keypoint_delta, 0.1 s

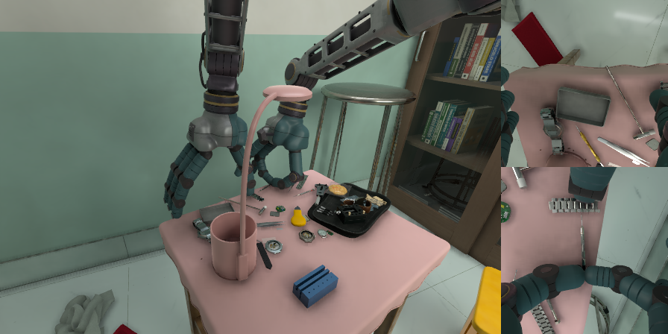R 75 439 724, -20 97 -11, -69 -6 72, 0, tips 0 -14 208, 37 124 233, 0 12 211, -37 123 232. L -95 395 599, -11 99 -6, 85 12 51, 200, tips 0 112 235, 37 -117 235, 0 -117 234, -37 -117 234. Camera 444, 0 46 89, 100 -1 0

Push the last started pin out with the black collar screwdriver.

R500500500t500507495i500500500m500487492r500499500 L503504499499506497492493494t500507497i500500500m500500500r500501500
